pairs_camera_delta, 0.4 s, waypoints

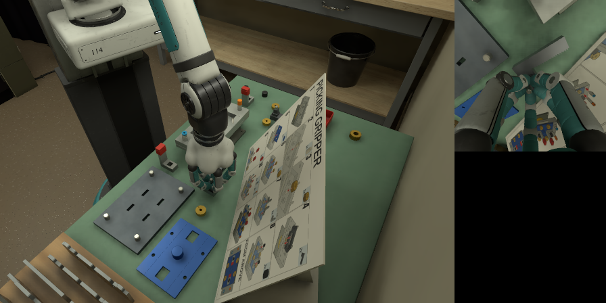R -35 70 726, 1 67 74, 83 41 -37, 7, tips 0 -12 146, 10 -3 146, 6 10 145, -6 9 145, -11 -4 146. Base. Camera 636, -2 -68 -73

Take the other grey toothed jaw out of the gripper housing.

position x=+0 y=+11 z=+10 rotation rx=+0.3 ry=-3.2 rz=-1.8 grip=+12 thumb thumb_x=+0 thumb_y=+27 thumb_z=-20 index index_x=-31 index_y=+9 index_z=-27 middle middle_x=-14 middle_y=-27 middle_z=-23 ring ring_x=+12 ring_y=-27 ring_z=-22 little little_x=+35 little_y=+10 little_z=-30
